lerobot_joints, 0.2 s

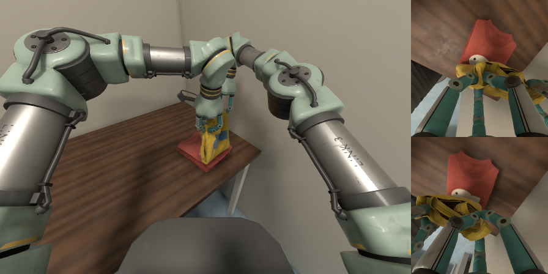R joints 108 -1 -114 26 -91 121 -139, 632 -55 988, -11 17 -98, 54 -82 -20, 0, tips 0 -2 147, 5 5 148, -12 8 146. L joints 117 8 -101 87 -109 106 58, 520 0 988, 20 9 -98, 94 25 21, 6, tips 0 13 145, 4 -3 147, -12 -9 142. Torso joints 248. Base. Head 0 40. Camera 112 0 1293, 76 0 -65, 0 -100 0
{"right_j1.pos": 108.5, "right_j2.pos": -0.8, "right_j3.pos": -114.0, "right_j4.pos": 26.1, "right_j5.pos": -90.6, "right_j6.pos": 120.8, "right_j7.pos": -138.9, "right_grip.pos": 0, "right_thumb_x.pos": 0.0, "right_thumb_y.pos": -2.2, "right_thumb_z.pos": 146.8, "right_index_x.pos": 4.7, "right_index_y.pos": 5.4, "right_index_z.pos": 148.1, "right_middle_x.pos": -11.9, "right_middle_y.pos": 8.0, "right_middle_z.pos": 146.3, "left_j1.pos": 116.6, "left_j2.pos": 8.4, "left_j3.pos": -101.0, "left_j4.pos": 87.4, "left_j5.pos": -109.4, "left_j6.pos": 105.7, "left_j7.pos": 57.8, "left_grip.pos": 4, "left_thumb_x.pos": 0.0, "left_thumb_y.pos": 12.7, "left_thumb_z.pos": 145.3, "left_index_x.pos": 4.2, "left_index_y.pos": -2.9, "left_index_z.pos": 147.1, "left_middle_x.pos": -11.9, "left_middle_y.pos": -9.4, "left_middle_z.pos": 141.6, "t1.pos": 248.0, "forward.pos": 0.0, "left.pos": 0.0, "turn_left.pos": 0.0, "pan.pos": 0.0, "tilt.pos": 40.1}

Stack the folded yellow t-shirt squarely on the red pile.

{"right_j1.pos": 108.4, "right_j2.pos": 1.0, "right_j3.pos": -112.6, "right_j4.pos": 29.9, "right_j5.pos": -90.1, "right_j6.pos": 117.8, "right_j7.pos": -136.1, "right_grip.pos": 34, "right_thumb_x.pos": 0.0, "right_thumb_y.pos": 29.8, "right_thumb_z.pos": 120.9, "right_index_x.pos": -33.0, "right_index_y.pos": -19.0, "right_index_z.pos": 107.1, "right_middle_x.pos": 25.2, "right_middle_y.pos": -14.2, "right_middle_z.pos": 111.9, "left_j1.pos": 116.2, "left_j2.pos": 8.3, "left_j3.pos": -101.3, "left_j4.pos": 87.9, "left_j5.pos": -110.1, "left_j6.pos": 105.4, "left_j7.pos": 59.2, "left_grip.pos": 21, "left_thumb_x.pos": 0.0, "left_thumb_y.pos": -16.5, "left_thumb_z.pos": 125.6, "left_index_x.pos": -32.5, "left_index_y.pos": 19.1, "left_index_z.pos": 107.8, "left_middle_x.pos": 12.5, "left_middle_y.pos": 7.2, "left_middle_z.pos": 121.1, "t1.pos": 248.1, "forward.pos": 0.0, "left.pos": -0.1, "turn_left.pos": 0.0, "pan.pos": 0.0, "tilt.pos": 40.1}
